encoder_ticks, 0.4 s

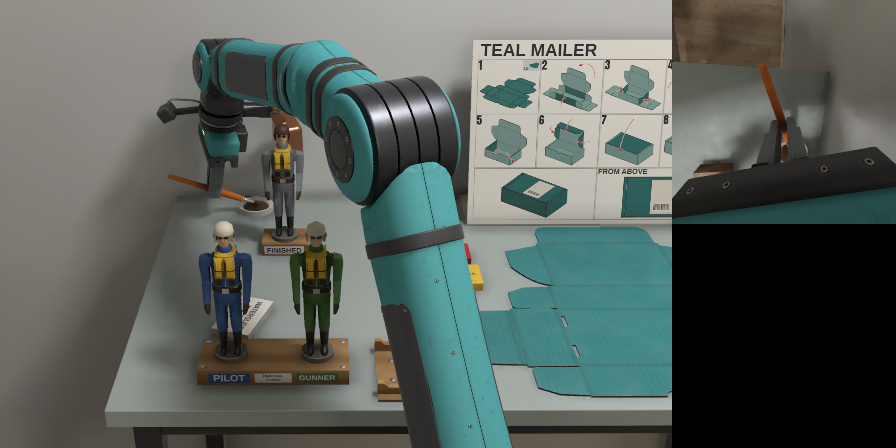R joints 16 25 78 5 67 97, 913 -224 54, 19 4 -98, 90 -41 15, 10. Base. Camera -282 534 718, 67 -58 -46, -65 -76 0
2230,2336,2933,2109,2810,3147,10,0,0,2048

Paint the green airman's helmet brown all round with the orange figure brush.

2230,2330,2890,2106,2867,3176,0,0,0,2048
